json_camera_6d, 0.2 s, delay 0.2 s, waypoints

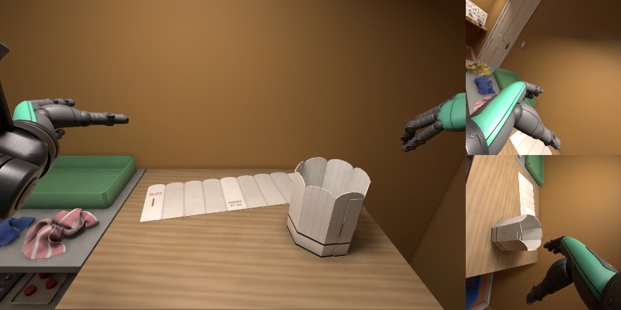R 384 -4 411, 33 57 75, -78 -28 56, 96, tips 15 -12 123, 21 106 124, 4 106 125, -13 107 122, -28 104 102. L -236 -71 386, 34 -26 90, 93 24 -28, 96, tips 15 12 123, 21 -106 124, 4 -106 125, -13 -107 122, -28 -104 102. Base. Head 0 19. Camera 1322, 0 -89 -45
{"right": {"position": [0.384, -0.004, 0.411], "rotation": [-0.529, 0.771, -0.354, -0.782, -0.281, 0.557], "gripper": 0.096, "thumb": [0.015, -0.012, 0.123], "index": [0.021, 0.106, 0.124], "middle": [0.004, 0.106, 0.125], "ring": [-0.013, 0.107, 0.122], "little": [-0.028, 0.104, 0.102]}, "left": {"position": [-0.236, -0.071, 0.386], "rotation": [0.142, -0.935, -0.324, 0.929, 0.240, -0.283], "gripper": 0.096, "thumb": [0.015, 0.012, 0.123], "index": [0.021, -0.106, 0.124], "middle": [0.004, -0.106, 0.125], "ring": [-0.013, -0.107, 0.122], "little": [-0.028, -0.104, 0.102]}, "base": [0.000, 0.000, 0.000], "head": [-0.001, 0.338]}

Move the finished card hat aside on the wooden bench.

{"right": {"position": [0.384, 0.032, 0.429], "rotation": [-0.524, 0.777, -0.349, -0.785, -0.280, 0.553], "gripper": 0.096, "thumb": [0.015, -0.012, 0.123], "index": [0.021, 0.106, 0.124], "middle": [0.004, 0.106, 0.125], "ring": [-0.013, 0.107, 0.122], "little": [-0.028, 0.104, 0.102]}, "left": {"position": [-0.236, -0.031, 0.406], "rotation": [0.140, -0.936, -0.324, 0.929, 0.237, -0.285], "gripper": 0.096, "thumb": [0.015, 0.012, 0.123], "index": [0.021, -0.106, 0.124], "middle": [0.004, -0.106, 0.125], "ring": [-0.013, -0.107, 0.122], "little": [-0.028, -0.104, 0.102]}, "base": [0.000, 0.000, 0.000], "head": [-0.001, 0.338]}
